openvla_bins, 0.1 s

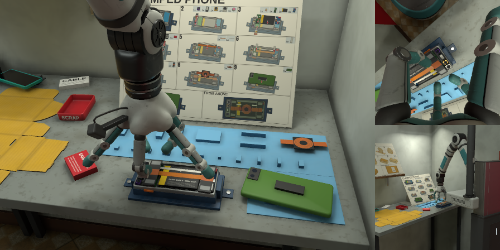R -66 67 655, 4 83 56, 18 -56 81, 50, tips 0 -33 134, 113 -36 129, 19 27 134, -20 27 133, -113 -37 129. Base. Camera 485, -4 -82 -57

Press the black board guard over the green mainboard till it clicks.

130 122 136 129 128 128 81 128 128 128 129 128 127 128 128 128 128 128 128 128 128 128 128 128 128
